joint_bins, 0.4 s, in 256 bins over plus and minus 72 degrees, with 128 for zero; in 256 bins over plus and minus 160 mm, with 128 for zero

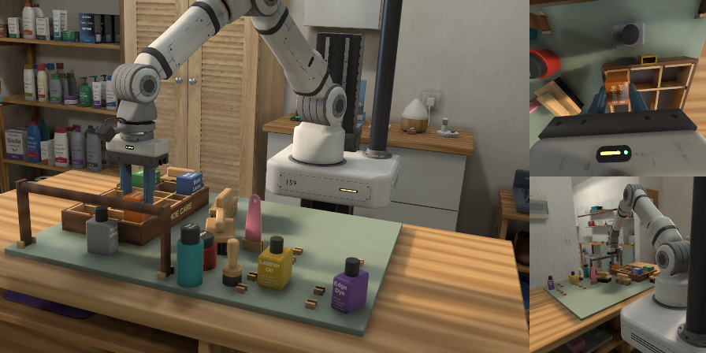R joints 21 43 82 0 55 -20, 643 -226 99, 1 0 -100, -3 -100 0, 38. Torso joints 527. Base. Camera 1525 320 440, -92 -30 -27, -32 95 5

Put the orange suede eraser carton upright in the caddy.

128 129 129 128 126 128 77 128 128 128 128
